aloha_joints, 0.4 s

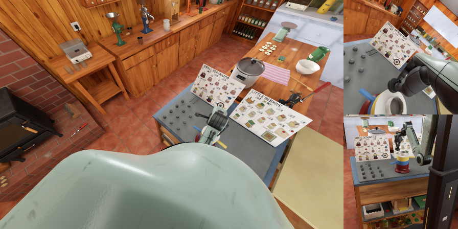R joints 4 1 133 0 -92 1, 541 -13 277, 9 0 -100, 99 -8 9, 1, tips 19 41 148, 22 69 150, 8 54 76, -14 51 68. Torso joints 786. Base. Camera 89 34 941, 45 26 -85, 50 -87 0
[0.067, 0.022, 2.321, -0.007, -1.610, 0.015, 0.01, 0.019, 0.041, 0.148, 0.022, 0.069, 0.150, 0.008, 0.054, 0.076, -0.014, 0.051, 0.068, 0.786, 0.000, 0.000, 0.000]

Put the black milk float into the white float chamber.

[0.188, -0.065, 2.428, 0.043, -1.646, -0.043, 0.00, 0.021, 0.050, 0.146, 0.023, 0.060, 0.147, 0.008, 0.053, 0.076, -0.014, 0.051, 0.068, 0.786, 0.000, 0.000, 0.000]
